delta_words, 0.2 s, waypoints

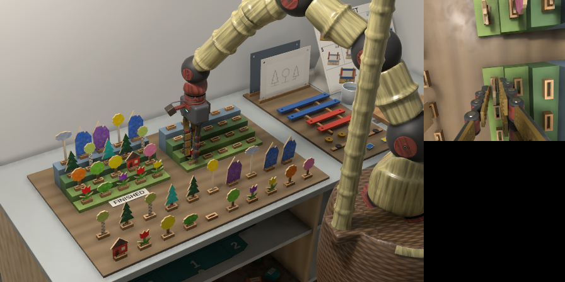R -14 1087 1611, 0 100 -1, -53 0 85, 16. Base. Camera 1155, 2 55 84, 100 -4 0

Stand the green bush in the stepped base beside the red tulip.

R tipaway 0 open 4 B500500500
